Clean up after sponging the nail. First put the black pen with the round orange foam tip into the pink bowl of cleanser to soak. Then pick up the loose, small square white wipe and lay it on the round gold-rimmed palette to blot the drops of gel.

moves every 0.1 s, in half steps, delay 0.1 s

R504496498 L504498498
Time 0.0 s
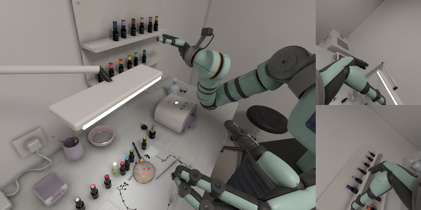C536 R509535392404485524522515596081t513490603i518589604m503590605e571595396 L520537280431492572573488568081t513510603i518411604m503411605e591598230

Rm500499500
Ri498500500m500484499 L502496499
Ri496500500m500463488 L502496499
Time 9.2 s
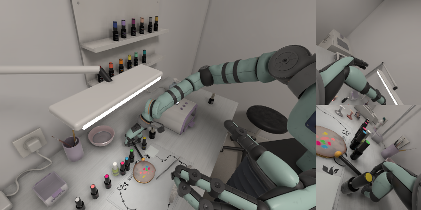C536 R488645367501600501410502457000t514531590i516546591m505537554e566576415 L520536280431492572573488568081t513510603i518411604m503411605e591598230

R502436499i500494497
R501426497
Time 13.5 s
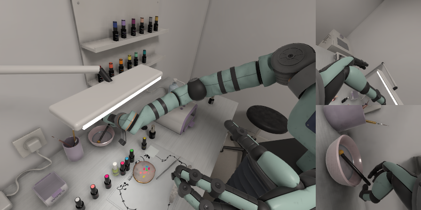C536 R459634387485582555408468524011t514523590i515555591m505536558e550580389 L520536280431492572573488568081t513510603i518411604m503411605e591598230

hold
hold
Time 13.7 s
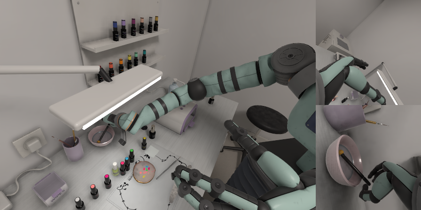C536 R459634387485582555408468524011t514523590i514556591m505536561e550579389 L520536280431492572573488568081t513510603i518411604m503411605e591598230

R502486499
R504474498
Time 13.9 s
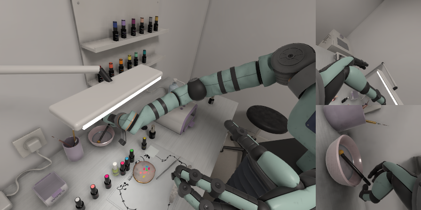C536 R459634387485582555408468524011t514523590i514556591m505536562e550579389 L520536280431492572573488568081t513510603i518411604m503411605e591598230

R506452498
R507436497500498500500t500499500i500501500
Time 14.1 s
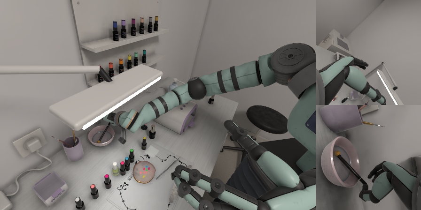C536 R459631387485582555408468524011t514523590i514556591m505536562e550579390 L520537280431492572573488568081t513510603i518411604m503411605e591598230

R520446490498490496500
R532466484497480493500t500498500i500502500
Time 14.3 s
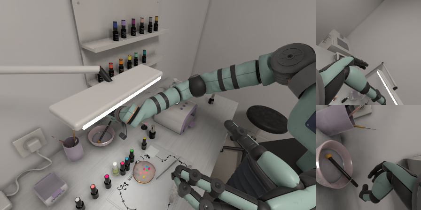C536 R460624386485582554408468522012t514523590i514556591m505536562e551578394 L520536280431492572573488567081t513510603i518411604m503411605e591598230

R545484479498472490500e525486555
R552494474497468488500t500498500i500502500
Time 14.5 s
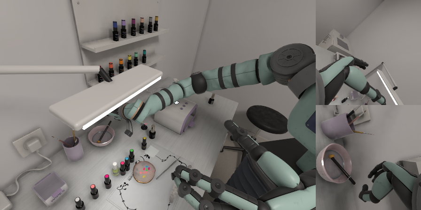C536 R462622385483583553406471516013t514522590i514557592m505536562e553577399 L520536280432492572573488567081t513510603i518411604m503411605e591598230

R555498471495466489500
R555496471495466489500t499497500i499502500
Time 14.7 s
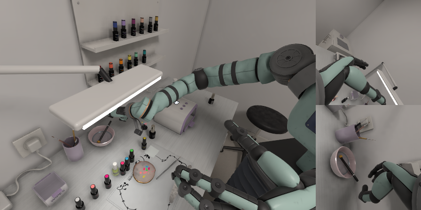C536 R469621381480585549403475502015t514521590i514558592m505536562e556575405 L520536280432492572573488567081t513510603i518411604m503411605e591598230

R558498472496466486500
R558498472496466486500t499497500i499503500
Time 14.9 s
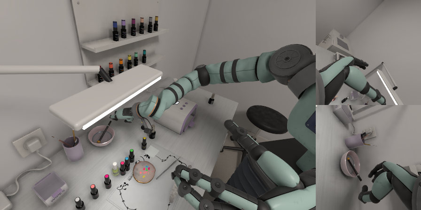C536 R475621378477586545403479490017t514519590i514559592m505536562e560574411 L520536280432492572573488567081t513510603i518411604m503411605e591598230

R555498471495466487500t500498500i500502500
R555498471495466487500t500498500i500503500
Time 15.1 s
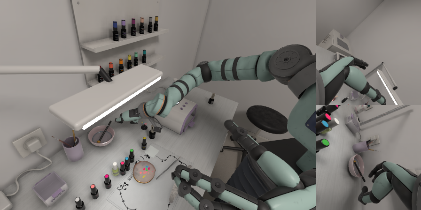C536 R481621375475588541404484477019t513518590i514561592m505536562e563571415 L520536280432492572573488567081t513510603i518411604m503411605e591598230

R555498471496466486500
R555498471496466486500t500498501i500502500
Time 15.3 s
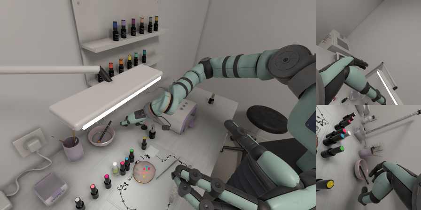C536 R487621372474590536407488465021t513517590i514562592m505536562e565568419 L520536280432492572573488567081t513510603i518411604m503411605e591598230

R555498471494464485500e511460526
R555498471494464485500t500497500i500502500
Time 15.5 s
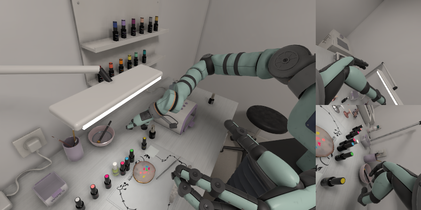C536 R491621369474591533410490457022t513516590i514563592m505536562e567565422 L520536280432492572573488567081t513510603i518411604m503411605e591598230

R553496471495466487500
R553498471495466487500i500502500
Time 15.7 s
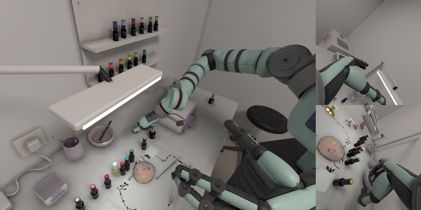C536 R498621365475593527418495442024t513514591i514564592m505536562e568561425 L520536280431492572573488568081t513510603i518411604m503411605e591598230

R553498471496466486500t499498500i499502500
R553498471496466486500t499498500i499502500
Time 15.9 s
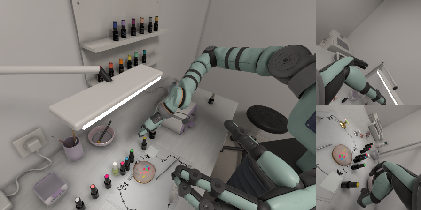C536 R502621363476594523424496435025t513513590i514565592m505536562e569557426 L520536280431492572573488568081t513510603i518411604m503411605e591598230

R549500473495468487500t500498500
R543504478495472489500i500501500
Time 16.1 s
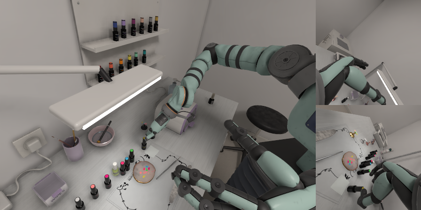C536 R509621359478596518435500424027t513512590i513567592m505536562e570554428 L520536280431492572573488568081t513510603i518411604m503411605e591598230

R527514487497482493500
R512520493
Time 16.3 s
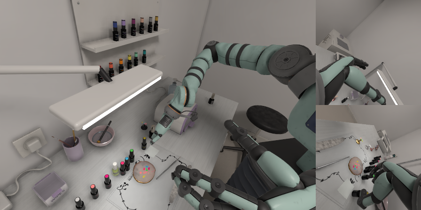C536 R513622357479597515443501418028t513511590i513567592m505536562e570552428 L520536280431492572573488568081t513510603i518411604m503411605e591598230

R506516498
hold
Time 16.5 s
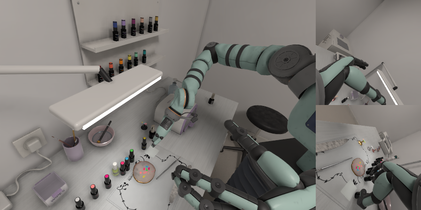C536 R514625356480597514444501417028t513511590i513567592m505536562e570553428 L520536280431492572573488568081t513510603i518411604m503411605e591598230

hold
hold
R498508501
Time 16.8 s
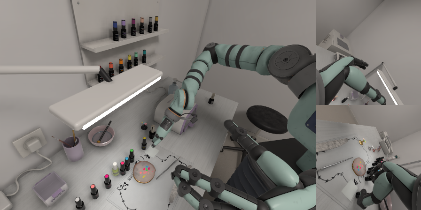C536 R514625356480597514444501417028t513511590i513567592m505536562e570554428 L520536280431492572573488568081t513510603i518411604m503411605e591598230

R494522502
R492536506
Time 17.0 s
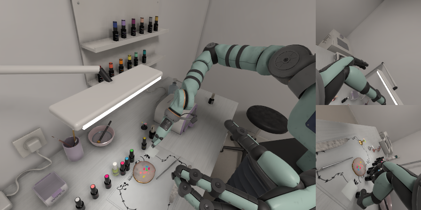C536 R514626357480597514444501417028t513511590i513567592m505536562e570555428 L520536280431492572573488568081t513510603i518411604m503411605e591598230

R489546509
R489548509
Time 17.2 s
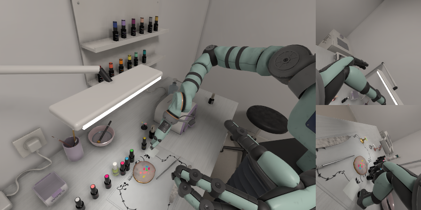C536 R513631357480597514444501417028t513511590i513567592m505536562e570557427 L520536280431492572573488568081t513510603i518411604m503411605e591598230

R492546506
R495540504
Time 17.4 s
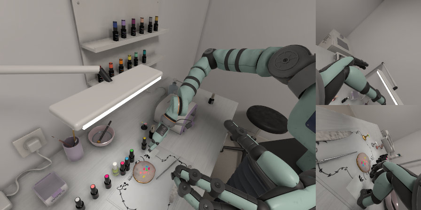C536 R511635358481597514444501417028t513511590i513567592m505536562e570560426 L520537280431492572573488568081t513510603i518411604m503411605e591598230

R497534503
R498528501
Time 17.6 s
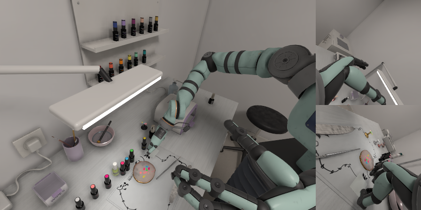C536 R510641359481597514444501417028t513511590i513567592m505536562e570564424 L520536280431492572573488568081t513510603i518411604m503411605e591598230

R500522500
R502516499
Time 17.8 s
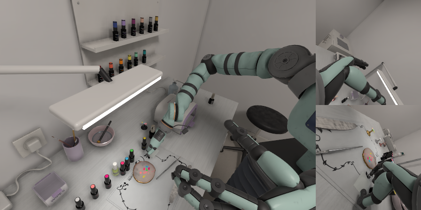C536 R510645359481597514444501417028t513511590i513567592m505536562e570566423 L520536280431492572573488568081t513510603i518411604m503411605e591598230

R502512499
R503510501
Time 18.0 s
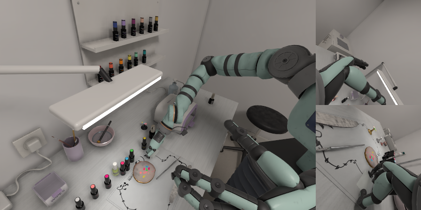C536 R510647359480597514444501417028t513511590i513567591m505536562e570567423 L520536280431492572573488568081t513510603i518411604m503411605e591598230

R503512501i500501501
hold
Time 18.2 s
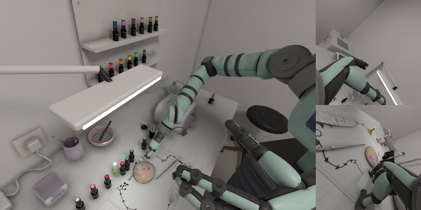C536 R509647359480597514444500417028t513511590i513567591m505536562e570568422 L520536280431492572573488568081t513510603i518411604m503411605e591598230

hold
R501512502i500501502
